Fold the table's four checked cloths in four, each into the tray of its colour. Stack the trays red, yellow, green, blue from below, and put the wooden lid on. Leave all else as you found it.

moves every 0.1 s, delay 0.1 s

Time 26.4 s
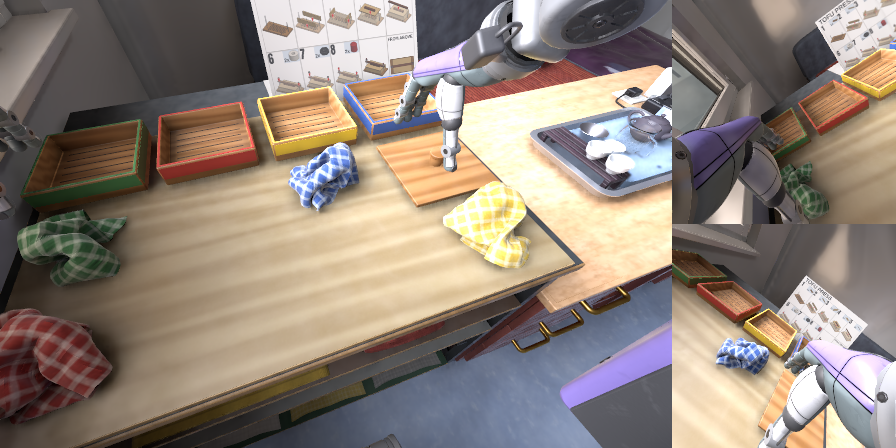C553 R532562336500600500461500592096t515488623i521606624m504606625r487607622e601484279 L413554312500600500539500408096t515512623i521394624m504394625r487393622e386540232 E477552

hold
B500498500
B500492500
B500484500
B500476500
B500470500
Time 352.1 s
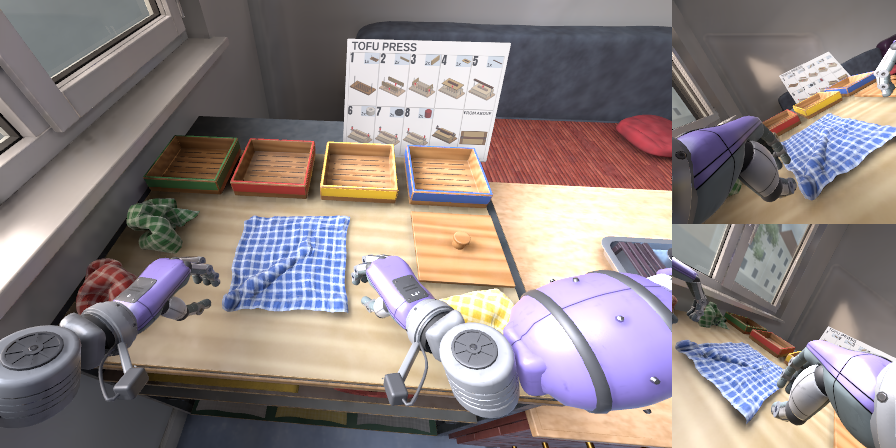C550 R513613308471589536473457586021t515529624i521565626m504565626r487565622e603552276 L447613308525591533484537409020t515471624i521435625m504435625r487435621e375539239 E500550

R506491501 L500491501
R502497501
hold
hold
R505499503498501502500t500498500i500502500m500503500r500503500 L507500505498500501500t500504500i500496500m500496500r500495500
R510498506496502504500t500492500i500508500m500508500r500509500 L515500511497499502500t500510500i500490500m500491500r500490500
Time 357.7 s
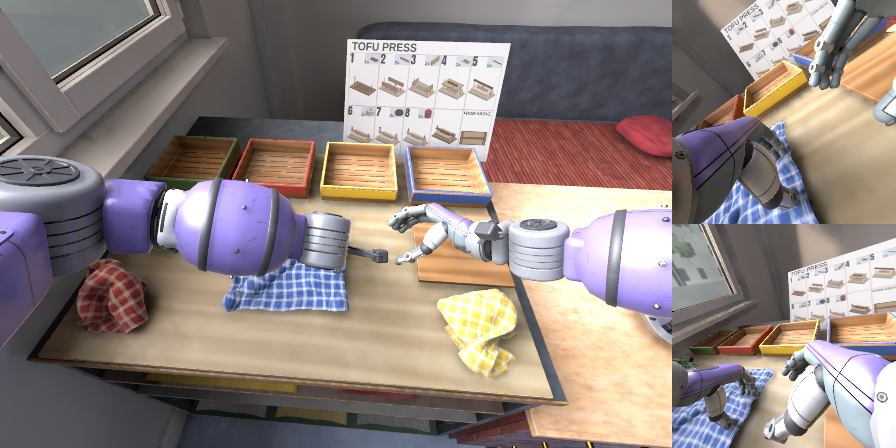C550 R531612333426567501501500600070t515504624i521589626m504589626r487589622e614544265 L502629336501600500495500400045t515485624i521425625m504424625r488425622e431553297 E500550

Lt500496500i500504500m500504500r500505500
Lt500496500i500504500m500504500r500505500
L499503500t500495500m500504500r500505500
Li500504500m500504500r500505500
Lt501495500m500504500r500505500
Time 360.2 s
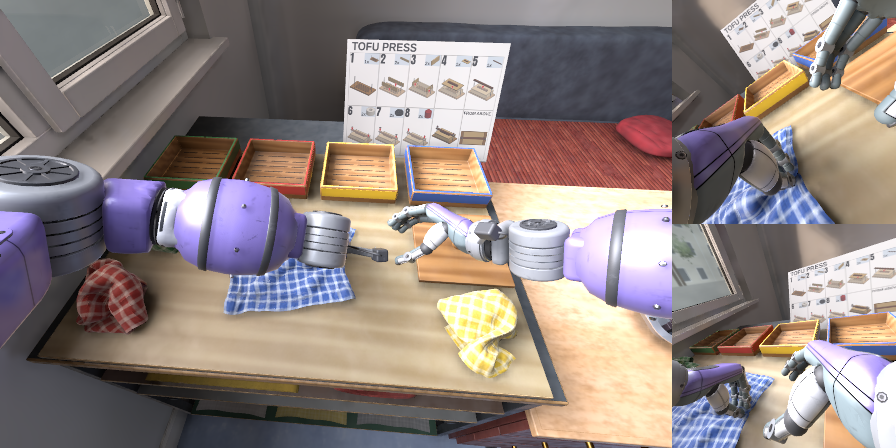C550 R531612333426567501501500600070t515504624i521589626m504589626r487589622e614544265 L502629336501600500495500400000t515466625i521451625m504451626r488453622e431553297 E500550

L500502500t506457476m501512493
L500502500i495518490
Li497520489
L500503499
hold
Li498522487
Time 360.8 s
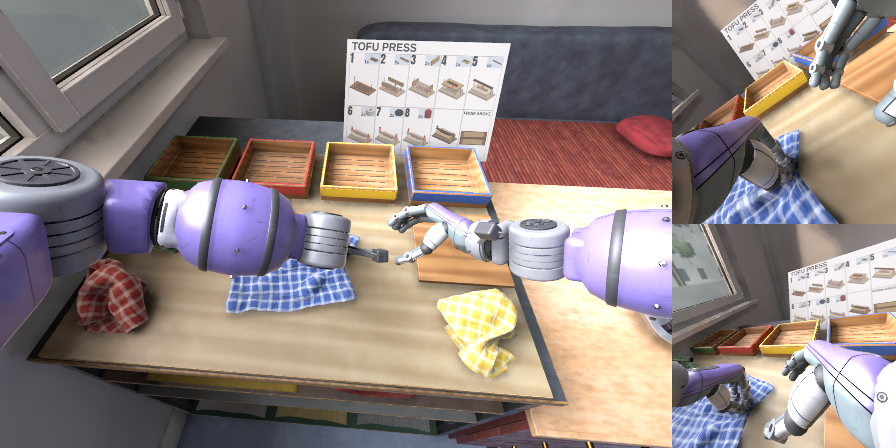C550 R531612333426567501501500600070t515504624i521589626m504589626r487589622e614544265 L502629336501600500495500400000t514458624i521451625m505449625r488453622e431553297 E500550

L499503500
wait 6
Li498523488
hold
hold
L500501499
L500498499
L500494500500499501500m500514492
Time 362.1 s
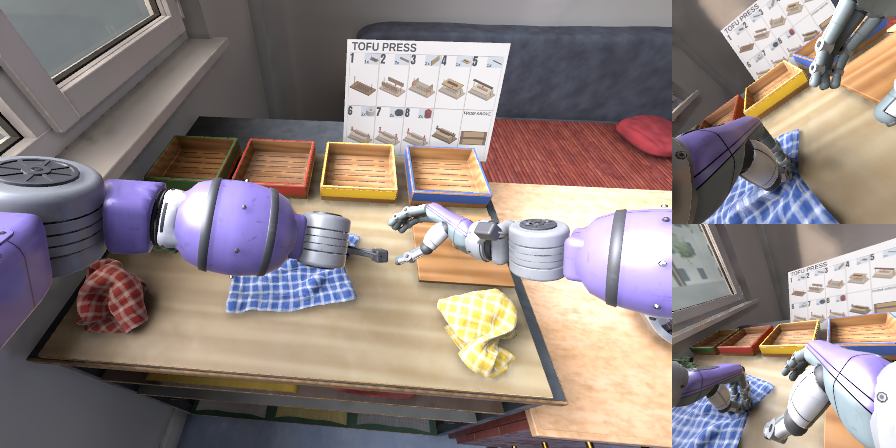C550 R531612333426567501501500600070t515504624i521589626m504589626r487589622e614544265 L502629336501600500495500400000t514458624i521451625m505450626r488453622e431553297 E500550

L500489501t507461476i497524487m500515492
L500485500500500500500
L499484500499500498500
L499482500499501494500
L498481500500502491500e481490496
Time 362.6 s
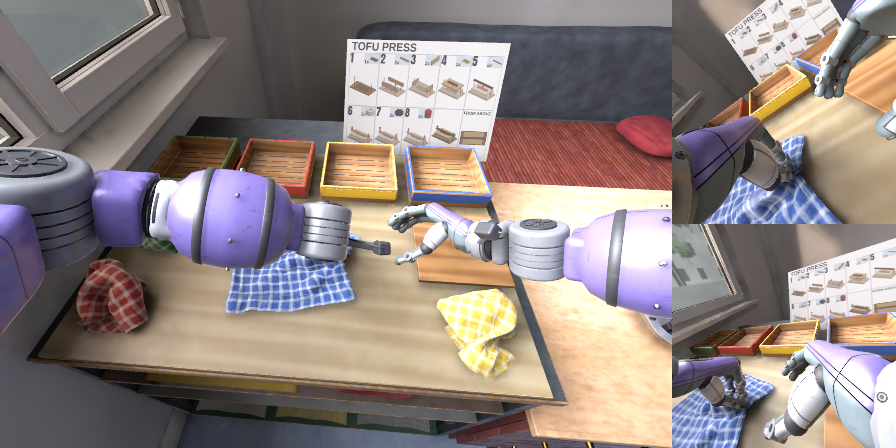C550 R531612333426567501501500600070t515504624i521589626m504589626r487589622e614544265 L502624336501600500496500400000t515458624i522451625m505450626r488453622e430550298 E500550

L496479501500502490500
L495478501499501490500
L496481500499501491500
L497486500500501493500t506461476
L498492500
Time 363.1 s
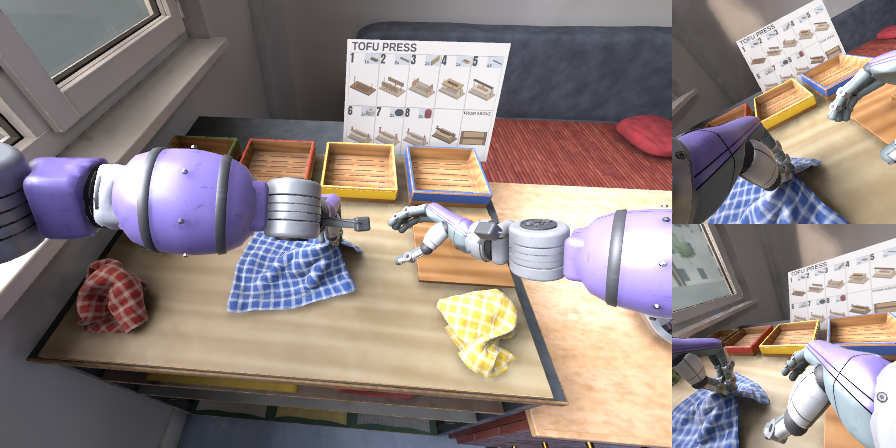C550 R531612333426567501501500600070t515504624i521589626m504589626r487589622e614544265 L501613336517599498493499400000t515458624i522451625m505449626r488453622e419546295 E500550

hold
hold
hold
hold
L500497500499500498500
L499492500499500496500
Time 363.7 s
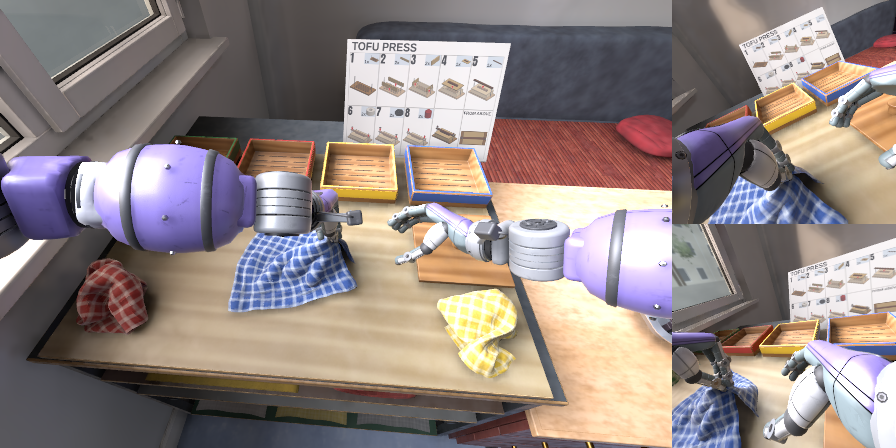C550 R531612333426567501501500600070t515504624i521589626m504589626r487589622e614544265 L500611336520598498492500400000t515458624i522451625m505449626r488453622e417545294 E500550

L497487500500500494500
L497484499500500493500e487492494
L496482499499500492500
L497481500499501492500m501516491
L497482500499500492500
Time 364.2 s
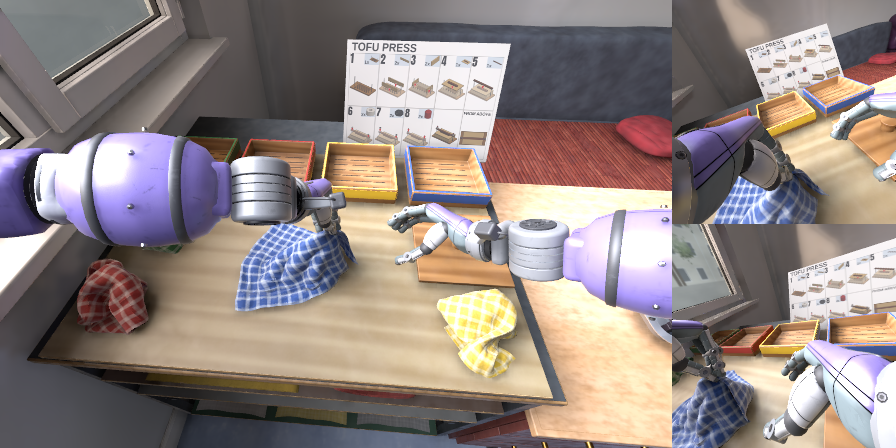C550 R531612333426567501501500600070t515504624i521589626m504589626r487589622e614544265 L499604336531595497492499400000t515457623i522451625m505449626r488453622e412543291 E500550

L497482500500500492500
L497485499500500493500t507461476
L498489500500500495500
L499495500
L500498500i496524487
